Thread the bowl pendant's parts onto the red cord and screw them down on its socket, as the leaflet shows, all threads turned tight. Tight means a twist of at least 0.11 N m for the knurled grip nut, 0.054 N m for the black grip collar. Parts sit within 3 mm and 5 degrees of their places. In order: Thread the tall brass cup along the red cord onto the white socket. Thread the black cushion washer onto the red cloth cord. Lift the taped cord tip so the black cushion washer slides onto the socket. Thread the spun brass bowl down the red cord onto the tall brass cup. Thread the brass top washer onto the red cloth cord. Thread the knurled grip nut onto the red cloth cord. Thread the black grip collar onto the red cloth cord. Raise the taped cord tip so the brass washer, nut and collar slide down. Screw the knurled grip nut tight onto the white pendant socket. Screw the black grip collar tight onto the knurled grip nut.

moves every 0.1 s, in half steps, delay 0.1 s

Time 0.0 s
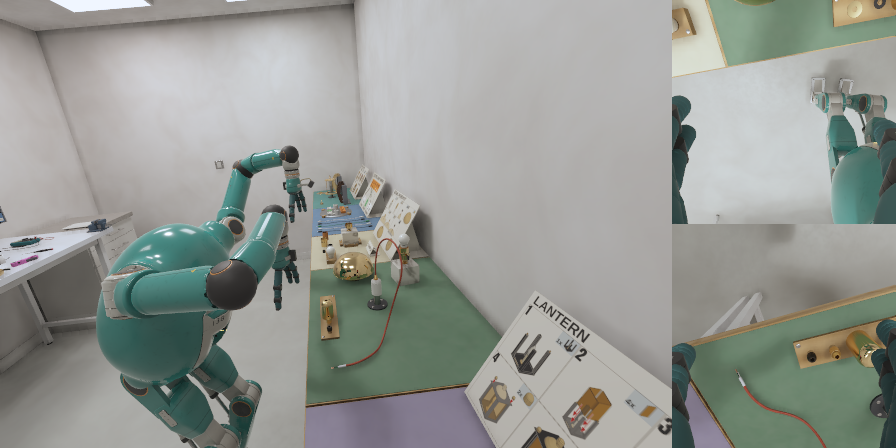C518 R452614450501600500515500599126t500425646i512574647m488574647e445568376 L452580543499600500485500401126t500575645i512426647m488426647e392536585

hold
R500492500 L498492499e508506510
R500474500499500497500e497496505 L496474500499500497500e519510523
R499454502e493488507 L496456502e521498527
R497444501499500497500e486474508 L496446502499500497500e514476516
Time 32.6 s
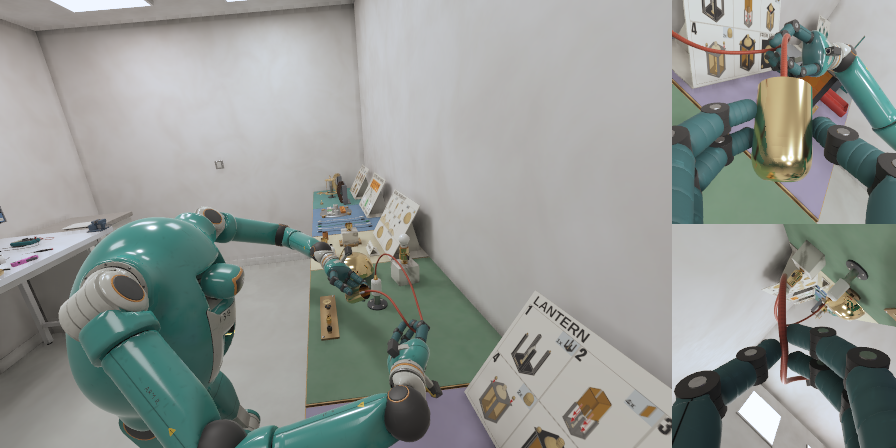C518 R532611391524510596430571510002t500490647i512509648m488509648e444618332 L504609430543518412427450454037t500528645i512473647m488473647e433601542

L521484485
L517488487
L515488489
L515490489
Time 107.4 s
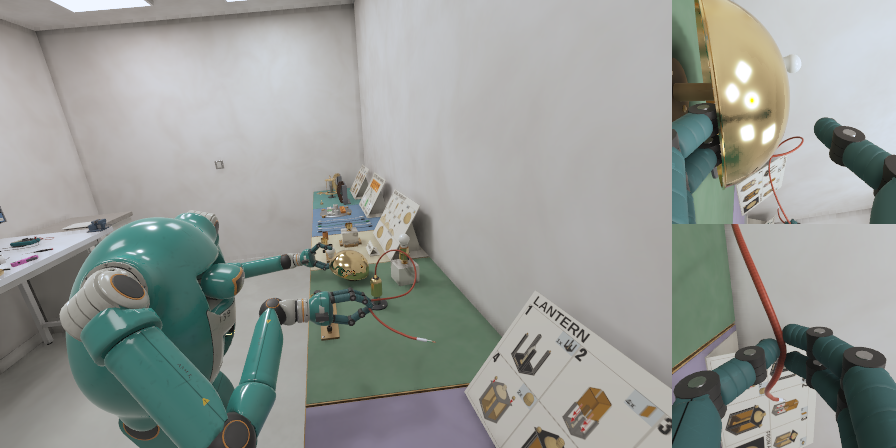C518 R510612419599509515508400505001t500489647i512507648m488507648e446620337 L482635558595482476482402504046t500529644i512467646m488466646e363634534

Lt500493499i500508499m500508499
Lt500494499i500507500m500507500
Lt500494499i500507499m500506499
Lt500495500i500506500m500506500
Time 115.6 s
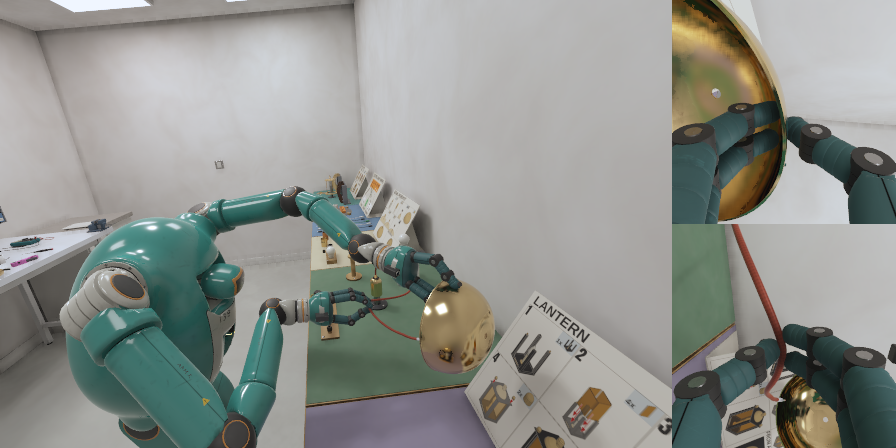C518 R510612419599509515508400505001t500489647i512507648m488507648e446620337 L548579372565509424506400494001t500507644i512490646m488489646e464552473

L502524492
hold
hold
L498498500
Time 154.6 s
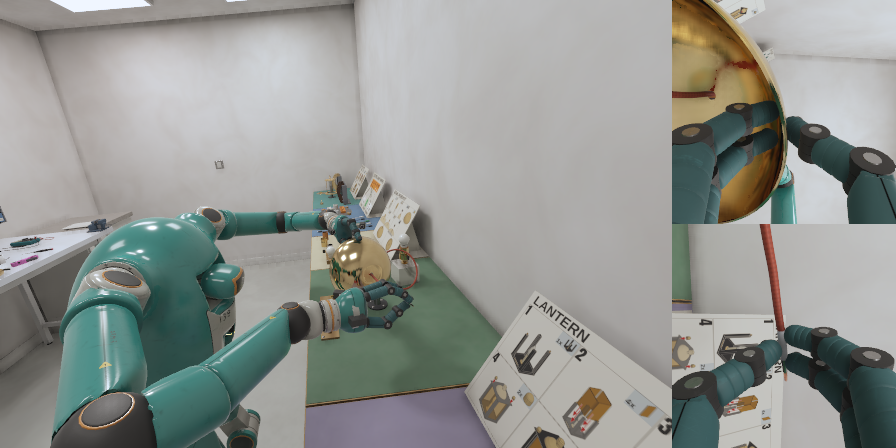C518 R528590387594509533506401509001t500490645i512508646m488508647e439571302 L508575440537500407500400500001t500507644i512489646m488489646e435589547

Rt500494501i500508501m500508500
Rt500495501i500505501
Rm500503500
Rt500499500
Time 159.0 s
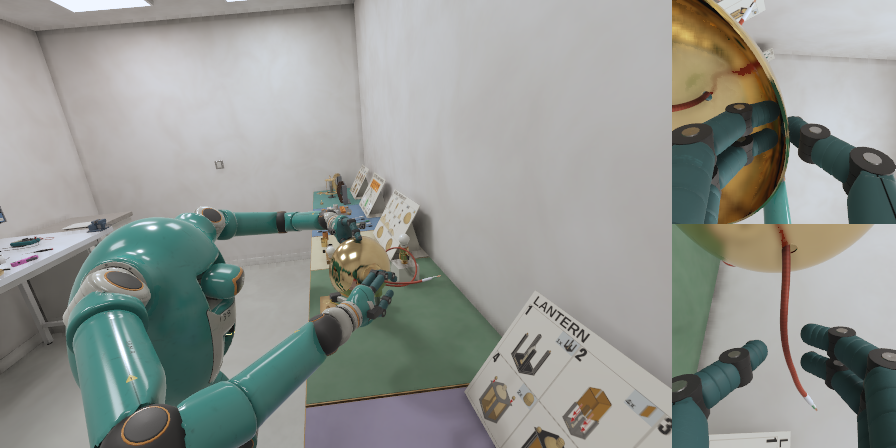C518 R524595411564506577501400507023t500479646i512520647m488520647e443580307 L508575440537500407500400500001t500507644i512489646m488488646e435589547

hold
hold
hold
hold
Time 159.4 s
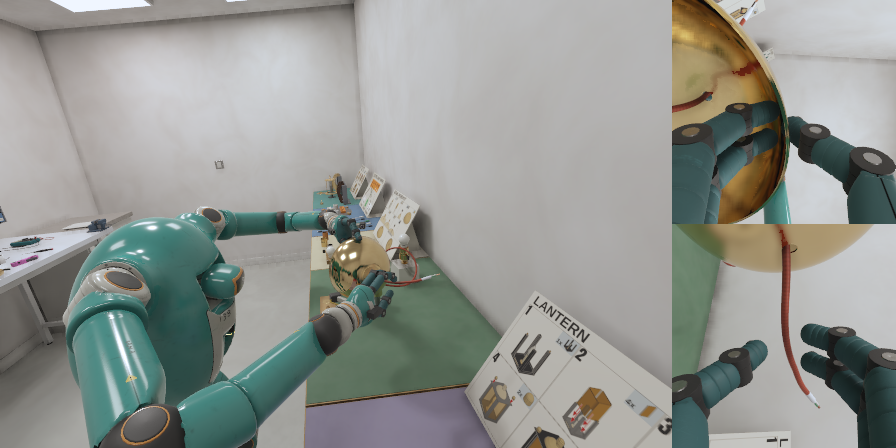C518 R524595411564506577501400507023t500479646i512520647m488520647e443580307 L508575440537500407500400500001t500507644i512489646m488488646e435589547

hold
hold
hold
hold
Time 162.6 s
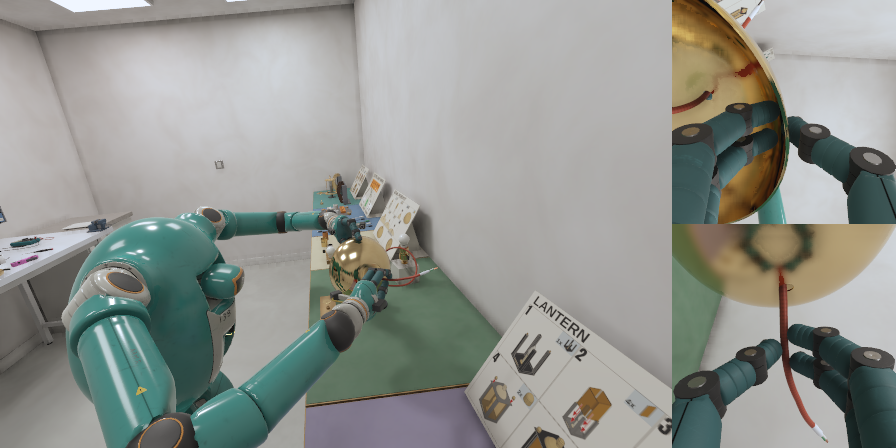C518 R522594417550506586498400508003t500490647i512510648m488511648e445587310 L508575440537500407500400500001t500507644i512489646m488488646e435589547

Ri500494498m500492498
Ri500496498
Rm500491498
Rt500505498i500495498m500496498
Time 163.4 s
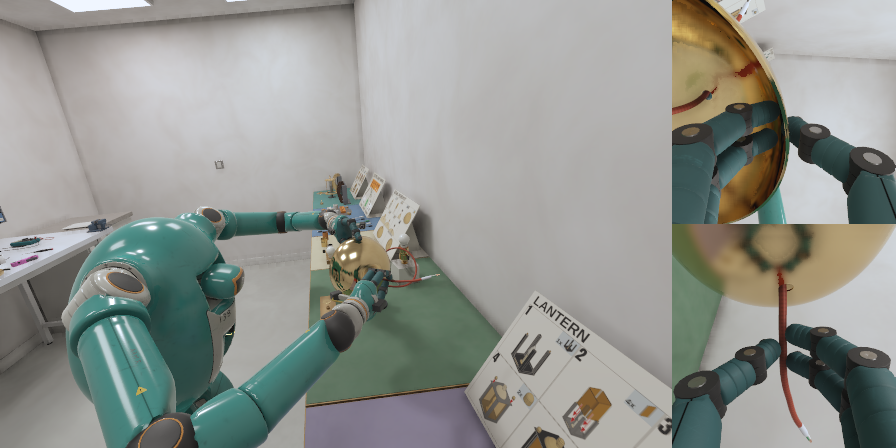C518 R522594417550506586498400508003t500489647i512509648m488508648e445587310 L508575440537500407500400500002t500507644i512489646m488488646e435589547

hold
hold
hold
R526492494498510496500 L509496515
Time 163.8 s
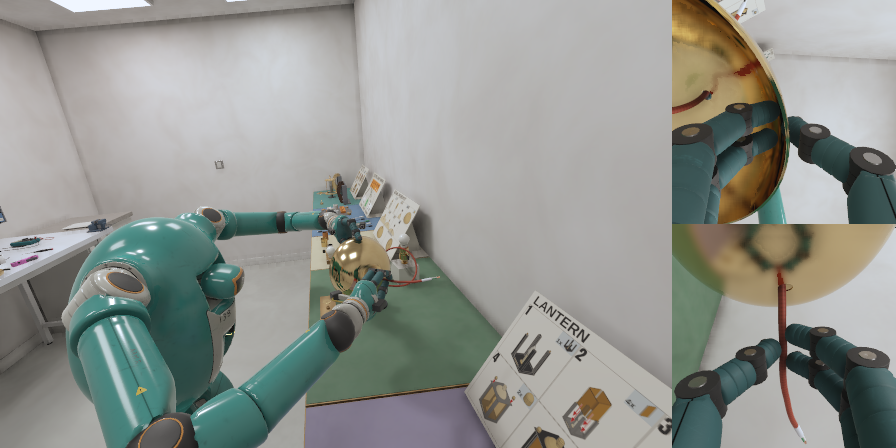C518 R522594417550506586498400508002t500489647i512509648m488508648e445587310 L508575440537500407500400500002t500507644i512489646m488488646e435589547

R555486485499522490500 L518492527
R565482482499526488500 L522492533498498500500
R561482482499528488500e523462513 L520494533
R559476477499528488500e523456513 L518496533500498500500i500505499
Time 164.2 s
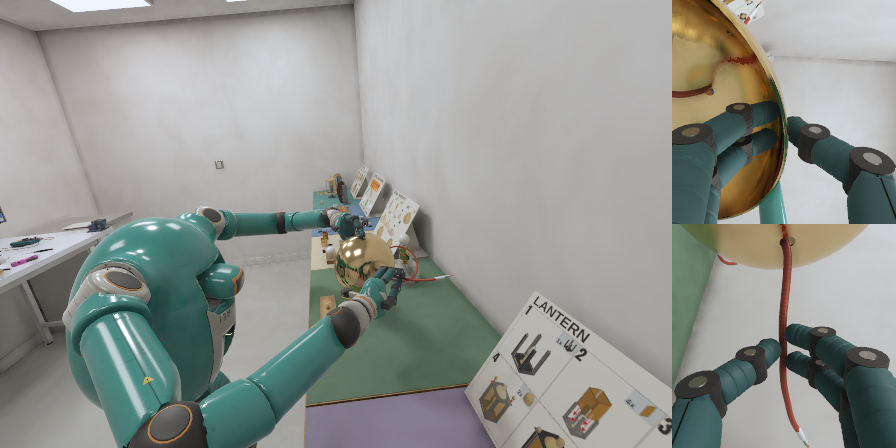C518 R532592415561504579494401509002t500489647i512509648m488508648e448584312 L512574445537499407500400501001t500507644i512489646m488488647e434590547

R560474473499526488500e521466515 L518498535500496500500
R558474471497524486500 L518498537498494498500
R556470471497520486500 L520502539498494498500
R552468469495516486500 L520504539498494498500
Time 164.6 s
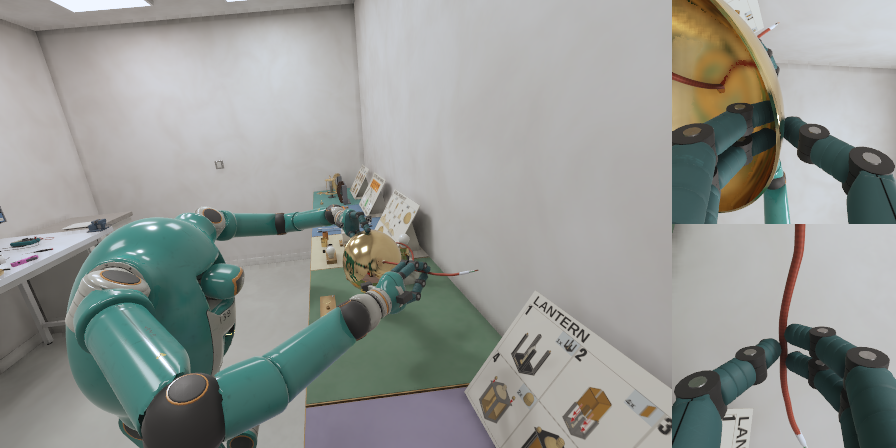C518 R545586409575498566486402512002t500489647i512509648m488508648e452577315 L516574453540499408499400501001t500506643i512489646m488488647e432591548

R548464465493516484500 L518506539496492498500
R542460462493516484500 L516508541496490498500
R538456462493516484500 L515512543496490498500
R532452462493516482500e504482502 L515516545496488498500
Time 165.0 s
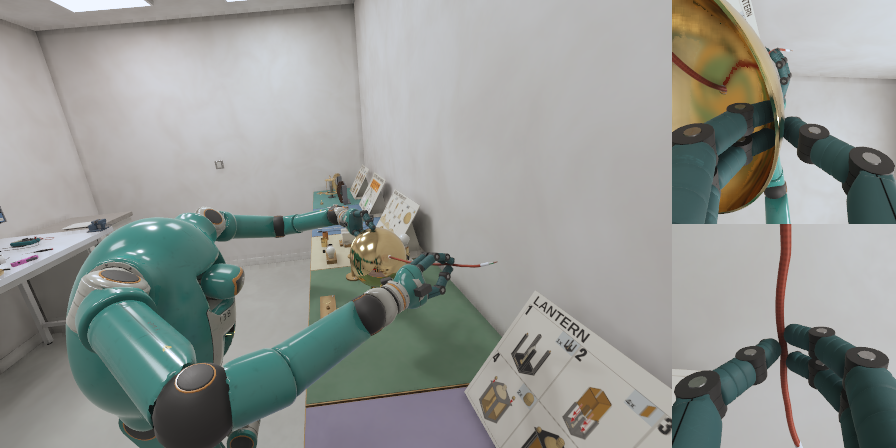C518 R556578401582491557477405519002t500489647i512508648m488508648e454575317 L520575461545496411498400503001t500506643i512489647m488488647e430594549

R526452461493514482500e502480498 L515522545496486498500
R516448459491516481500 L513526547494482496500t500495498i500508497m500508497
R506446460491516481500 L513528545494482496500
R496440464491516481500 L511530547494480496500
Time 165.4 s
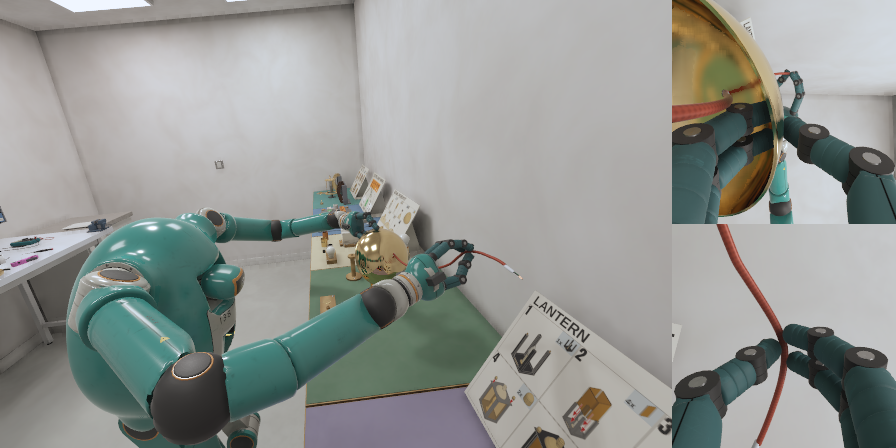C518 R562567392586483548466410528001t500489647i512507648m488509648e454571316 L524580472555493417495400506000t500506643i512489647m488488646e425600550

R488442465491516481500 L511538547494478496500
R478442469489516481500 L507542545492476494500
R467446474489516483500e479462481 L507544543492476494500
R459448482491516483500e477462481 L506546538492476494500
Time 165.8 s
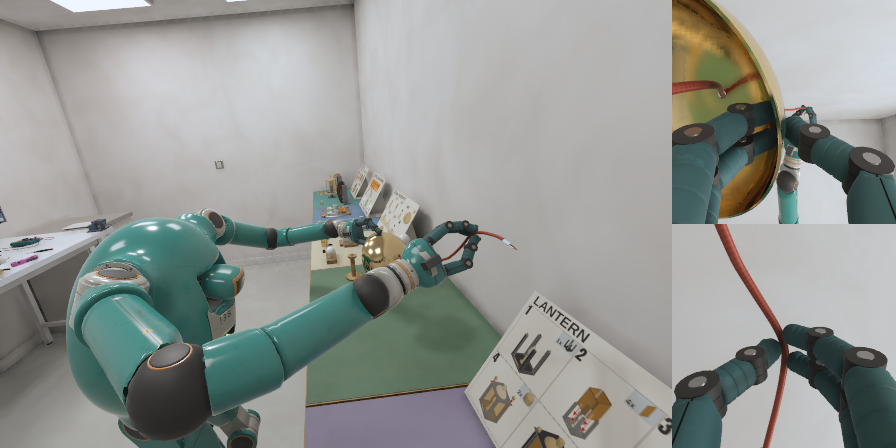C518 R559554384588474539458418539001t500489647i512507648m488509648e451565313 L527588482567487427490401509000t500507644i512489647m488489646e418609549

R457452485491514485500 L506544534492476494500
R472474492494508492500 L503530522496484498500
hold
hold
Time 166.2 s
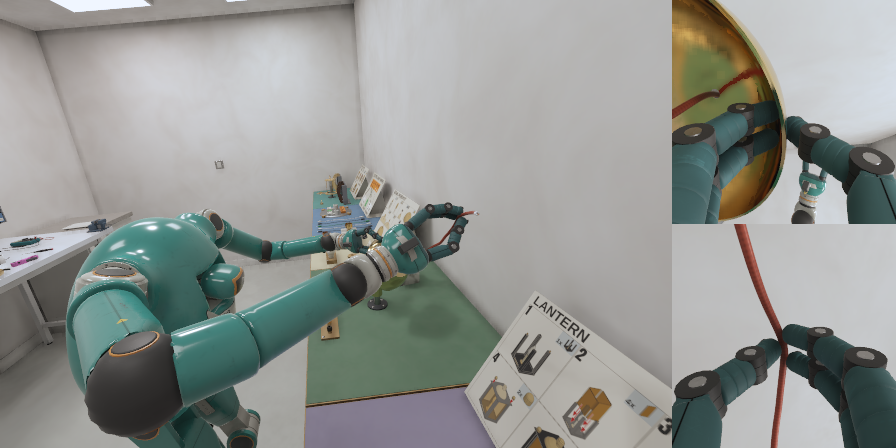C518 R551545381589467533455425548001t500489647i512507648m488508648e447558309 L528596490577481439485402512001t500507644i512490646m488489646e412619544

hold
hold
hold
L500498498
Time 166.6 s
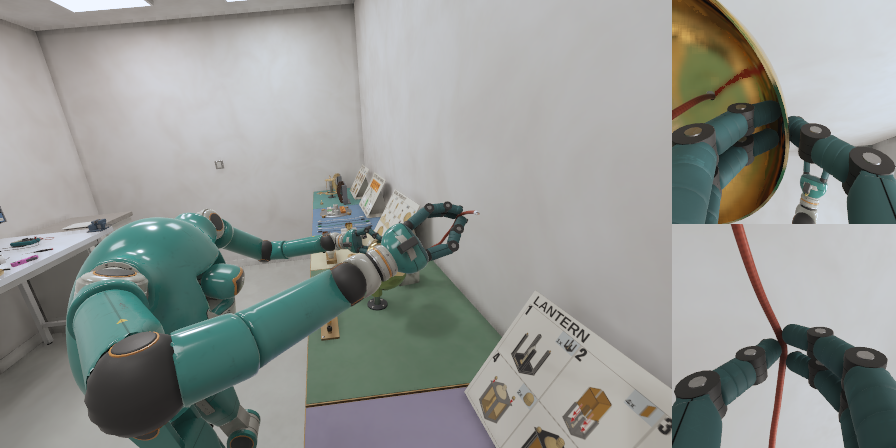C518 R551545381589467532455425548001t500489647i512507648m488508648e447558309 L528596490577481439485402512001t500507644i512490646m488489646e412619545

hold
L500498498
hold
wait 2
R491480510496500498500 L494500504
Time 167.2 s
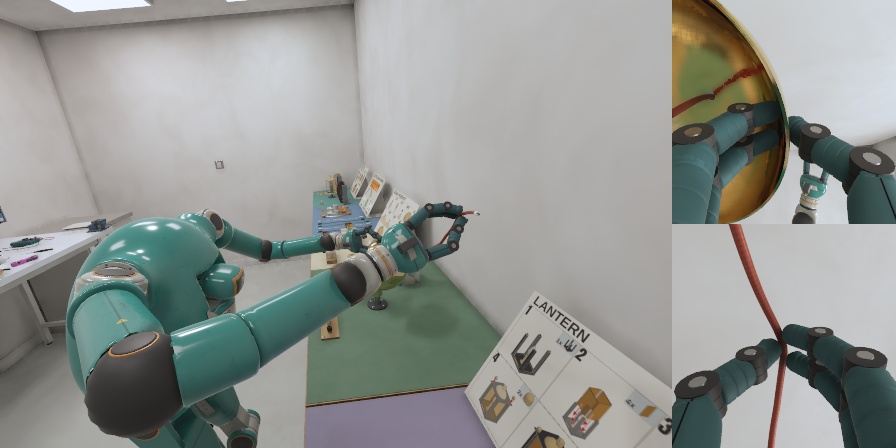C518 R551545381589467532455425548001t500489647i512507648m488508648e447558309 L528596489577481439486402512001t500507644i512490646m488489646e412619545

R483462517490498493500 L489500509
R481452521488498493500 L485500513500502498500
R481456523490496493500 L485502513
R481456523490496493500 L487502513
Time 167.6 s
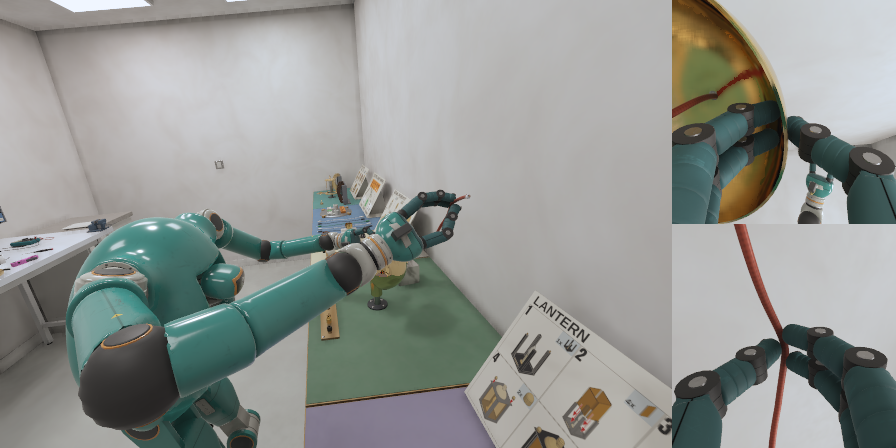C518 R549538384587466535452429552001t500489647i512507648m488508648e446555309 L527596491577481439485402512001t500507644i512490646m488489646e410619545

R481456521490498493500e494468502 L487502511
R481454521490498493500 L487500511
R481454521490498493500 L487500511
R482458527490496495500 L485506511
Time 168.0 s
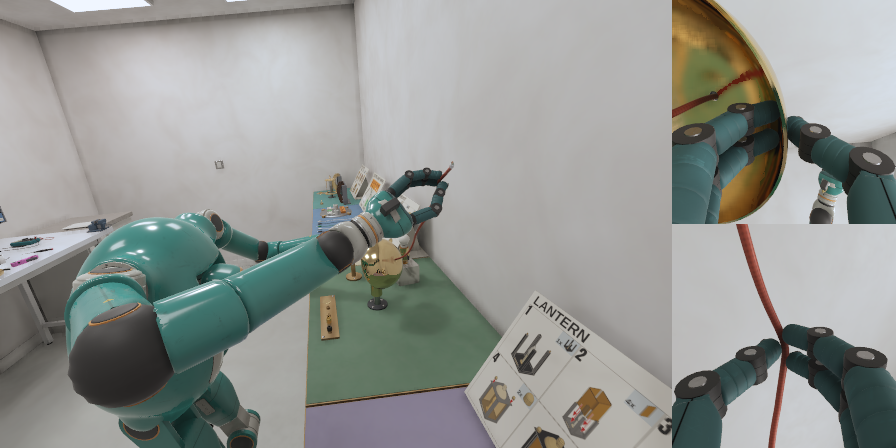C518 R544529389585464539447436556001t500489647i512507648m488508648e446549310 L524597494577481439485402512001t500507644i512490646m488489646e407620546

R482458531490496495500 L483512513
R482458535488498495500 L481512515
R480460535488498495500 L481512515
R480460535490496495500 L483512513
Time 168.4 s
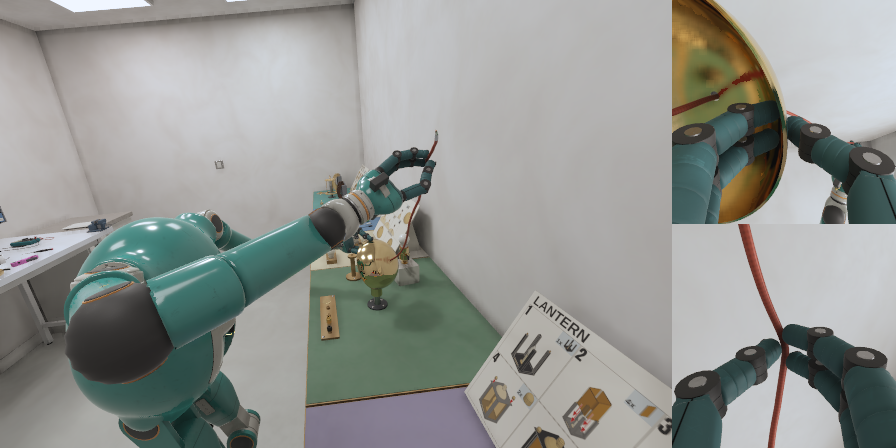C518 R540519396583465544444443560001t500489647i512507648m488508648e446544312 L520599497577481439485402512001t500507644i512490646m488489646e403621547

R482460535490498495500 L483514511
R482460535490498495500 L483512513
R482460535490498495500e497462516 L481512515
R482462537490498495500 L483512513
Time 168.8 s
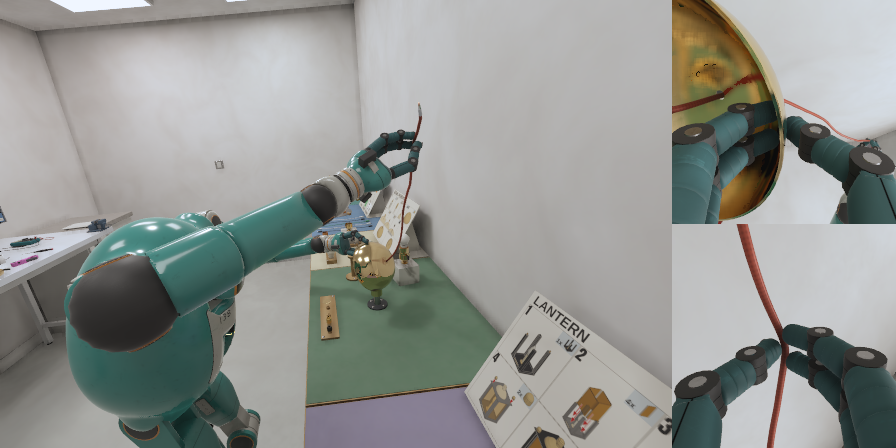C518 R536511404581465548441449563001t500489647i512507648m488508648e446537315 L516602500577481439485402512001t500507644i512490646m488489646e398623546

R480466537490498497500 L485512511
R480466537490498497500 L485512511
R482468539490498497500 L483514511
R482470539490498497500 L485514513
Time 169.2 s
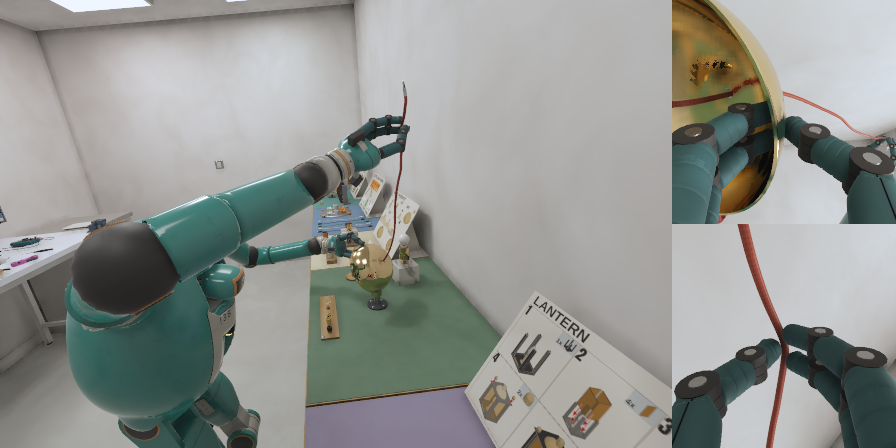C518 R532503412579467552438456565001t500489647i512507648m488508648e446530319 L513604503577481439485402512000t500507644i512490646m488489646e394625546

R482468539490498495500 L485514511
R482468539492498496500 L483514511
R482468539492498498500 L483512513e482502499
R482472539490498497500 L485516511e484502499
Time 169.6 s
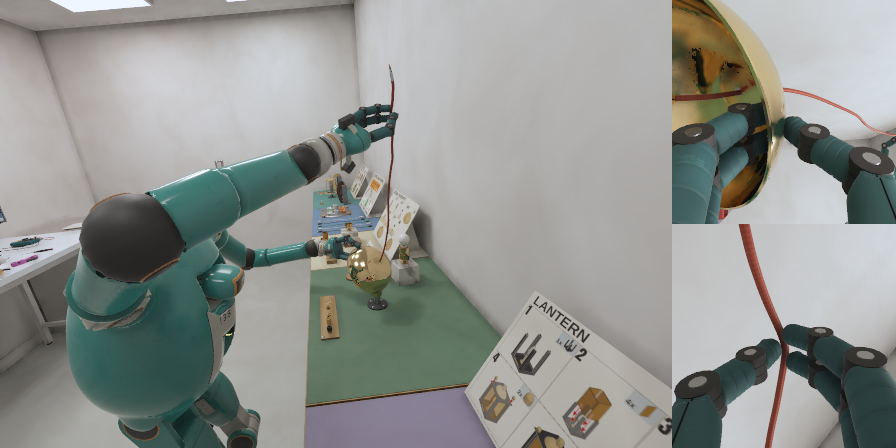C518 R528496421577469555436462567001t500489647i512507648m488508648e446523324 L509608505577481439485402512000t500506644i512490646m488489646e390626545

R480474539490498497500 L487520509
R482478541490498499500e492464528 L487524509
R482474539492498498500e490462529 L487518509
R482476539492498498500 L487520509
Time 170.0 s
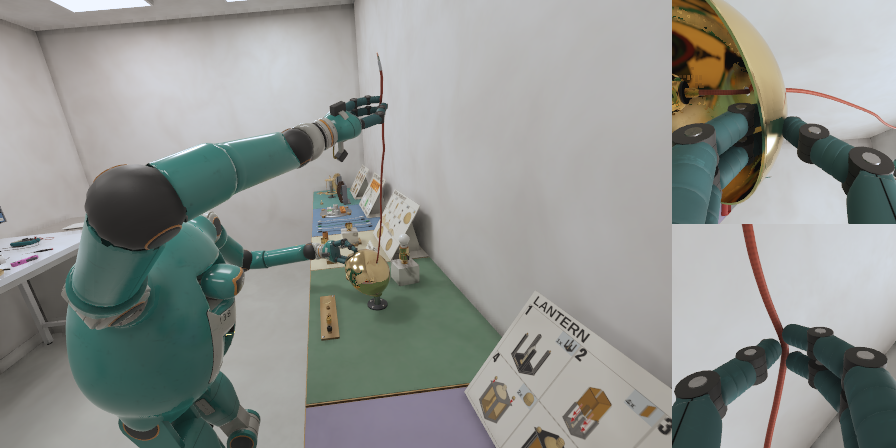C518 R524491430576472559435468569001t500489647i512507648m488508648e445516330 L506612508577481439485402512000t500506643i512490646m488489646e387628544

R482478539492500498500 L487522509
R486482535492500498500 L492520506
R488484527492498498500 L496514504
R488484525492498500500 L498514502
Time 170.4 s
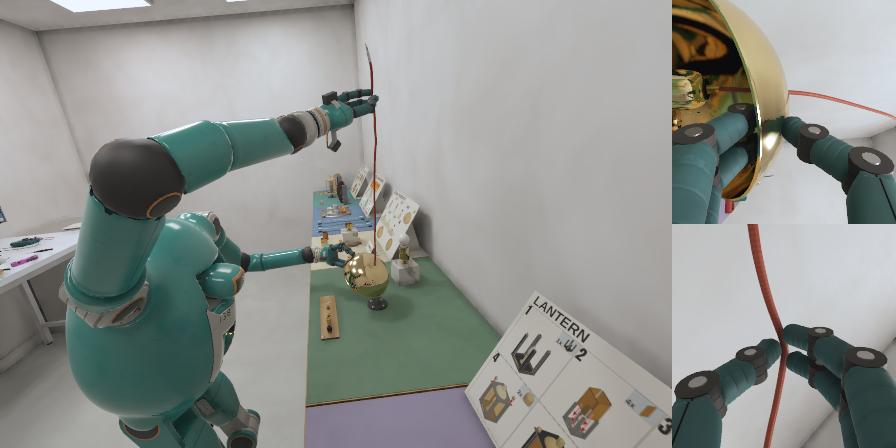C518 R520486439575474561434474570001t500489647i512507648m488508648e443510337 L504616509577480439484402512000t500506643i512490647m488489646e384629542

R491486523494500500500 L498514500
R491488519494500498500 L496518502
R493492514 L494522504
R491494512498500500500 L494526504
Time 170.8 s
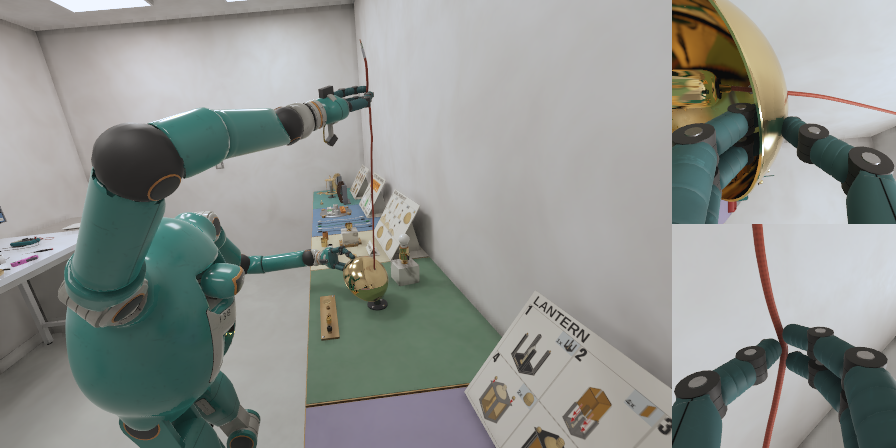C518 R519484444574476563433478571001t500489647i512507648m488508648e441506341 L504620510577480439484402512000t500506643i512490647m488489646e384631540

R491494512498500500500 L494526504
L494524506
R496498502 L494522506
R498500500 L494524506
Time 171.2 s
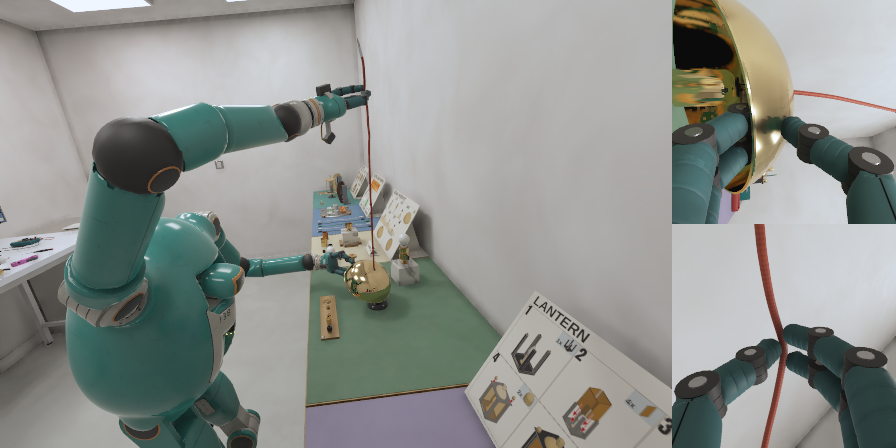C518 R517483446574477563433479571001t500489647i512507648m488508648e441504343 L503625510576480439484402512000t500506643i512490647m488489647e384633538

R496500500 L492524506
R496500502 L492524506500500502500
R498502502 L494526508
L494526508
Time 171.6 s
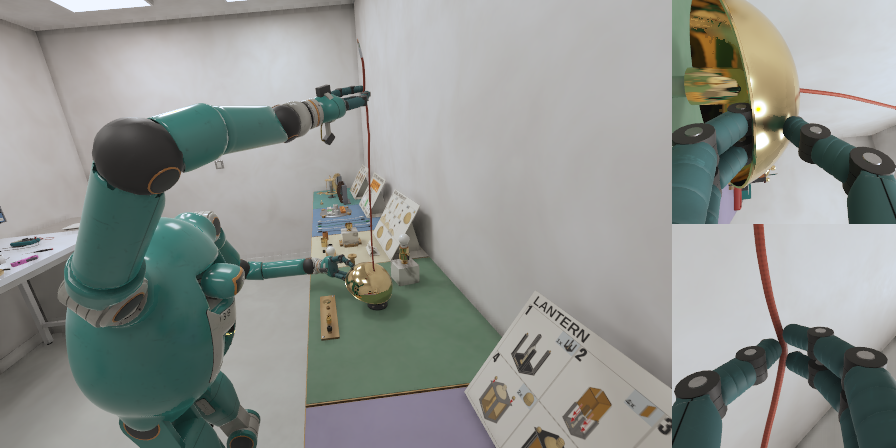C518 R517483446574477563433479571001t500489647i512507648m488508648e441504343 L503629510576479439484402513002t500508644i512490647m488488647e384635536

R498502502 L494526508
L494518508i500506498
R498500502
hold
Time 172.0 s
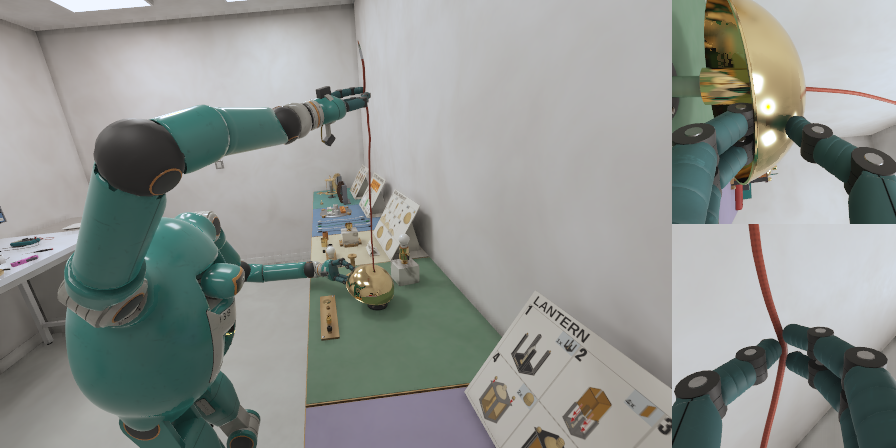C518 R517484446574477563433479571001t500489647i512507648m488508648e441505343 L503633510576479439483402513004t500509645i512489647m488488647e385636534

R498498502498500500500
hold
R496498502
hold
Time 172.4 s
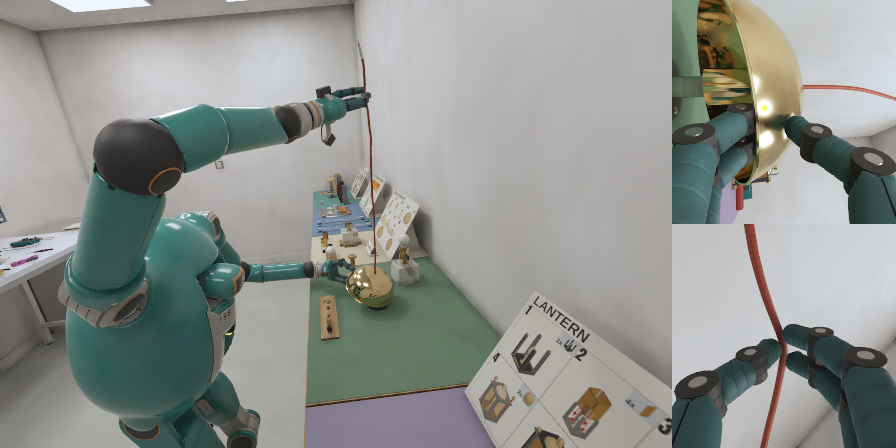C518 R517484446574478563433480571001t500489647i512507648m488508648e441504343 L503633510576479439484402513003t500509645i512489647m488488647e385636534

hold
R496498502
R496498504
R496498504
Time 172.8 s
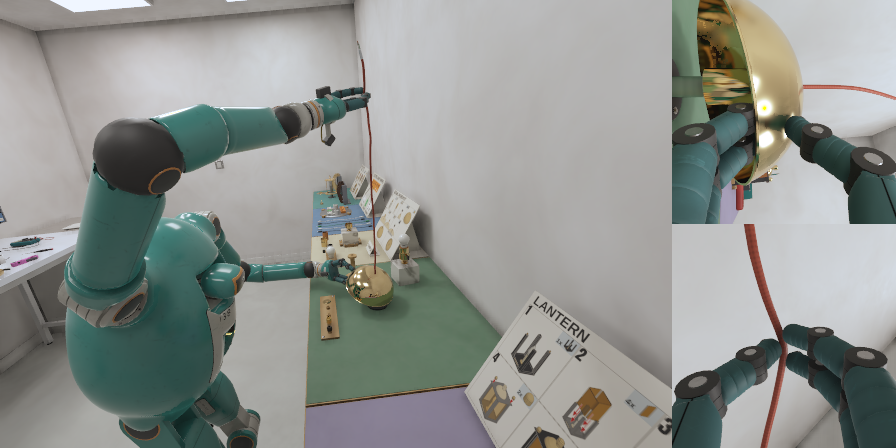C518 R517484446574478564433480571001t500489647i512507648m488508648e441504343 L503633510576479439484402513003t500509645i512489647m488488647e385636534

hold
hold
hold
L489498511504500504500t500496498i500503498m500504498
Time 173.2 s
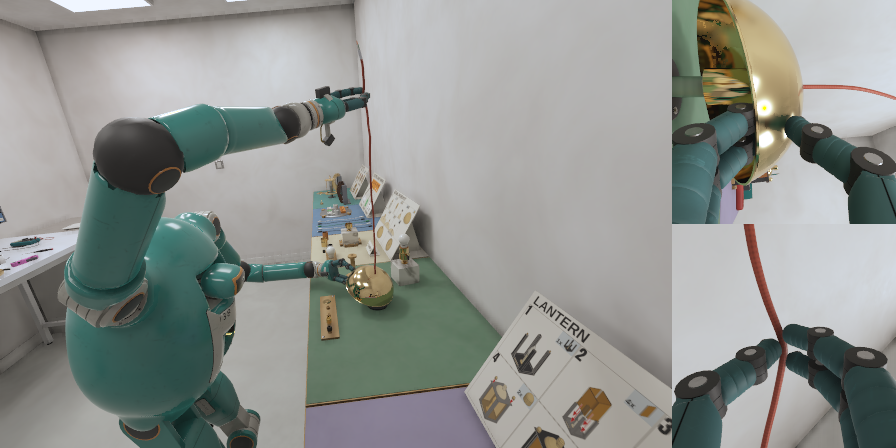C518 R517484447574478564433480571001t500489647i512507648m488508648e441504343 L503633510576479439484402513003t500509645i512489647m488488647e385636534

L485492515t500501500i500501500m500501500
L485496515504500506500t500502500i500498500m500499500
Lt500501500i500500499
L498502504504500504500t500502500i500498500m500498500
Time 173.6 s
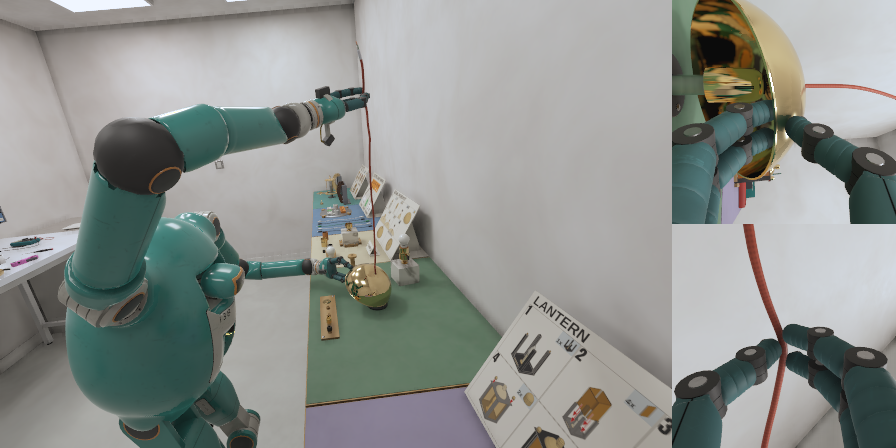C518 R516484447574478564433480571001t500489647i512507648m488508648e441504343 L501632512577483438486402511006t500510645i512488647m488487647e383634537

L500502498504500504500t500501500i500500499m500500499
L500500498504500504500t500509500i500491499m500491499
L500500500502500504500t500505500i500496499m500496499
L500502500502500504500t500513501i500489500m500489500
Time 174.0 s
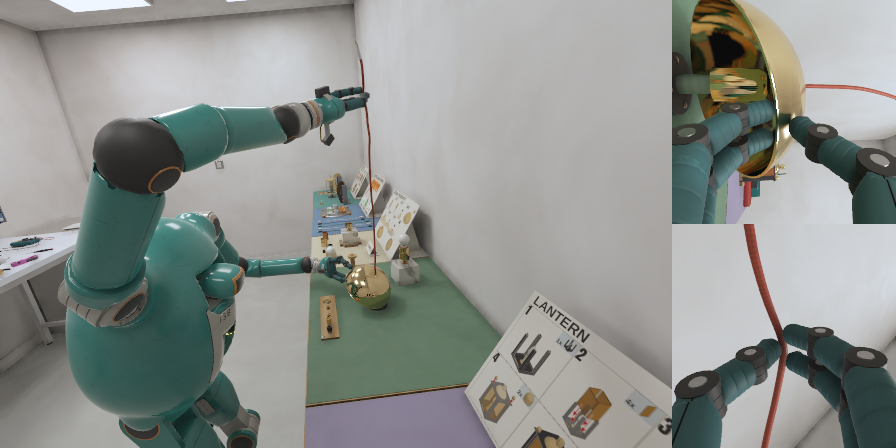C518 R517484447574478564433480571001t500489647i512507648m488508648e441504343 L501632512577486438489401508014t500514645i512484647m488483647e382632539

L500502500504500504500t500506501i500495500m500497500
Lt500512501i500489500m500490500
L500500500502500502500t500504500i500497500m500497500
L500502498504500504500t500511500i500491500m500490500
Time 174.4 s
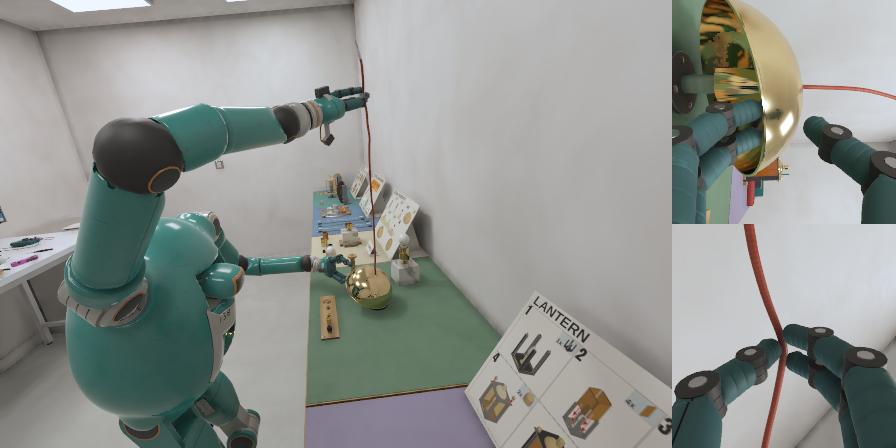C518 R517484447574478564433480571001t500489647i512507648m488508648e441504343 L501633512578489438492401507034t500525646i512474647m488474647e382631540

L500502500504500504500t500504500i500498500m500497500
L502502500502500504500t500511500i500490500m500490500
L502502498502500504500t500503500i500497500m500497500
L502500498504500502500t500510500i500490500m500490500
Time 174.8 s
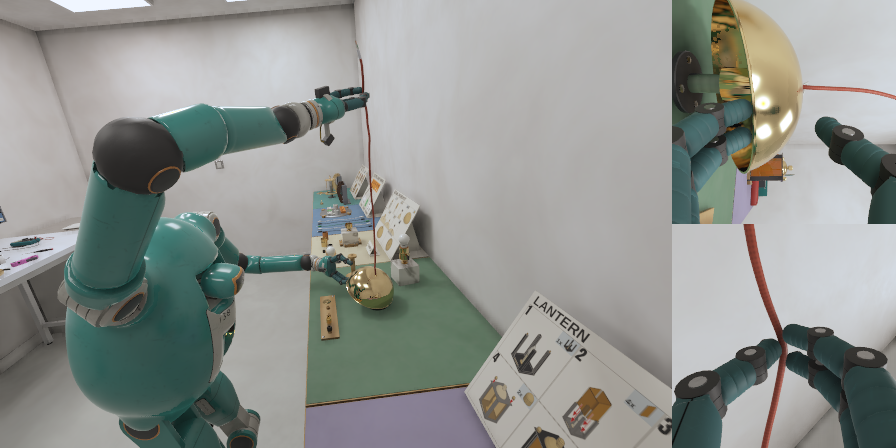C518 R517484447574478564433480571001t500489647i512507648m488508648e441504343 L501633512578493438495400505049t500533646i512468647m488467647e382630542

L502500498504500502500t500503500i500497500m500497500
L502500498502500504500t500509500i500491500m500492500
L502502498502500504500t500503500i500497500m500497500
L502502496504500504500t500508500i500492500m500493500
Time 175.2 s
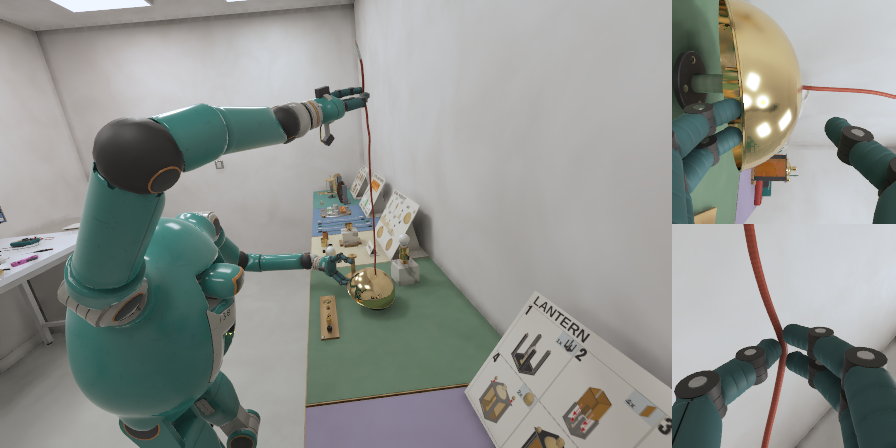C518 R517484447574478564433480571001t500489647i512507648m488508648e441504343 L502633512578496438497400503063t500540646i512460647m488460647e382628544

L504500496t500504500i500497500m500497500
L504500498502500502500t500508500i500493500m500493500
L502502498502500504500t500504500i500496500m500496500
L502502498504500504500t500507500i500493500m500493500
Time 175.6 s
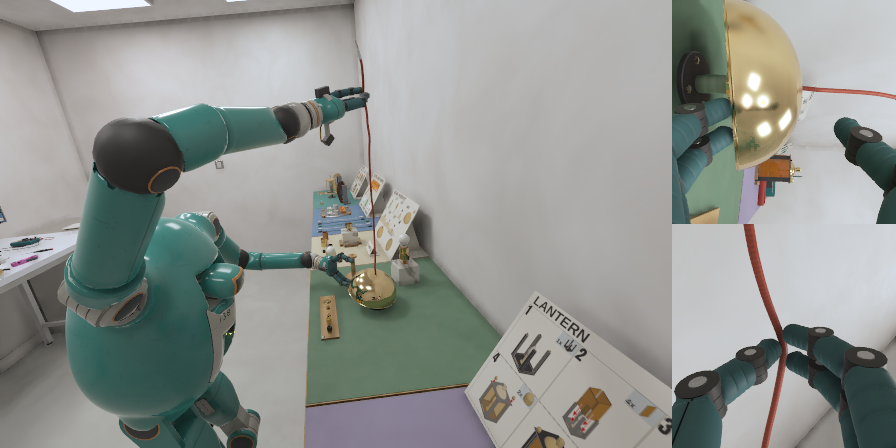C518 R517484447574478564433480571001t500489647i512507648m488508648e441504343 L503634511578499438500400501076t500547646i512454647m488454647e382627545

L504502498504500504500t500504500i500496500
L506506494504500504500t500505500i500495500m500495500
L508512492506500506500
L511516491506500506500
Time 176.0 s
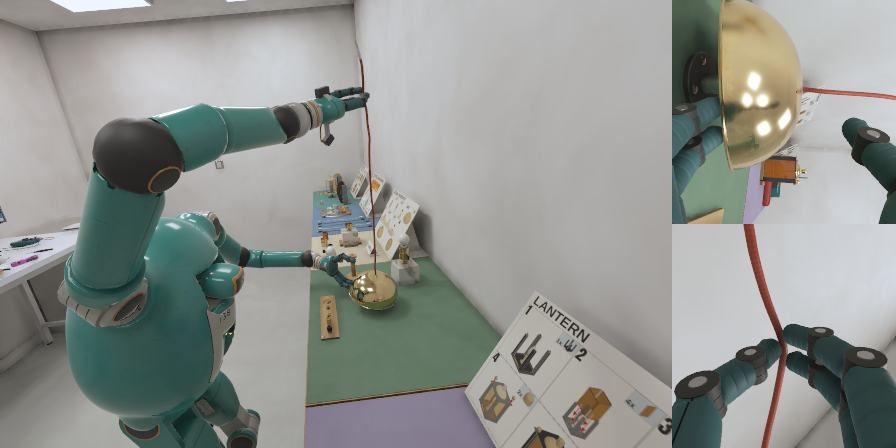C518 R517484447574478564433480571001t500489647i512507648m488508648e441504343 L504635510578504438503400498088t500553646i512448647m488448647e383625547

L513518491506500506500
L513518491506500506500
L511518491506500508500
L510516493506500508500
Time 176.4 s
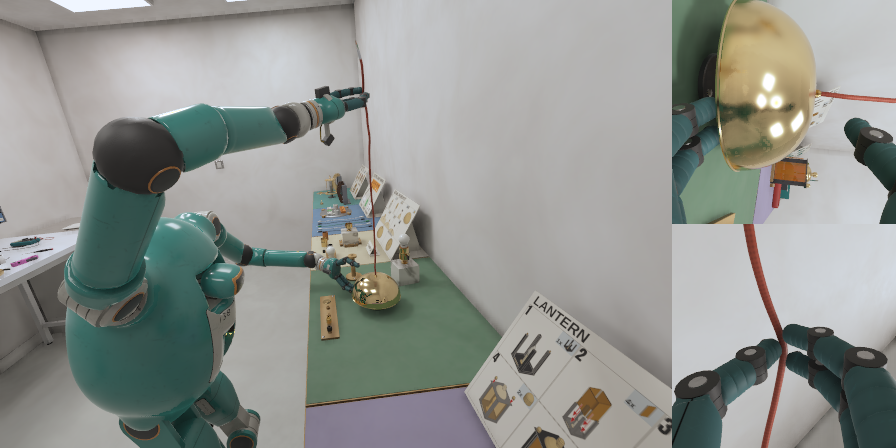C518 R517484447574478564433480571001t500489647i512507648m488508648e441504343 L506639508577510438508401493090t500554646i512447647m488447647e387623548

L508512494508500508500
L506512494509498511500
L504512496509500511500
L489506509
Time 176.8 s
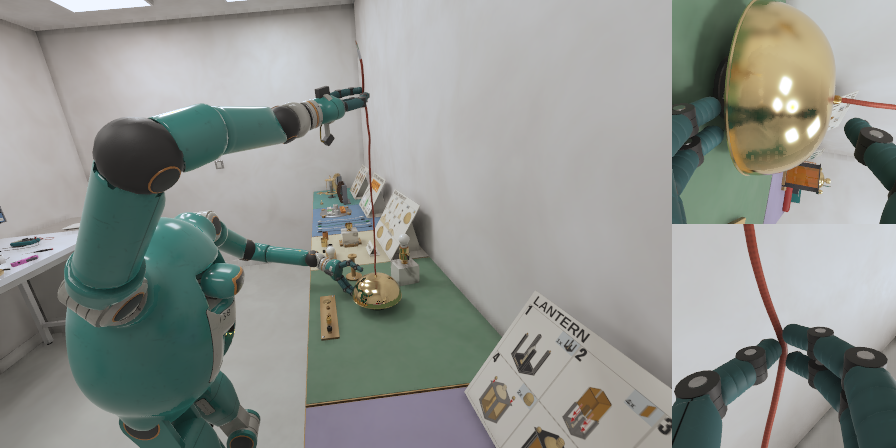C518 R517484447574478564433480571001t500489647i512507648m488508648e441504343 L508642507577520439515402488090t500554646i512447647m488447647e390618552

L473500522
L464490526
R498498500 L464478526500500500500
L468462526502500502500
